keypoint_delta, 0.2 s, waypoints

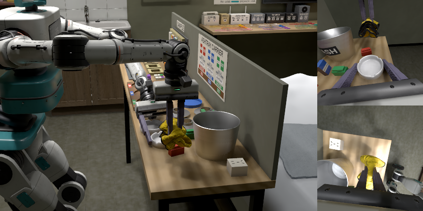R 49 494 1025, 0 100 1, -99 0 -15, 17. L 16 586 1173, 28 50 -82, -94 0 -33, 95. Base. Camera 606, 0 36 93, 100 0 0

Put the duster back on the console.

R503500484493500497509500500 L500500500509501503492500497 B500500500
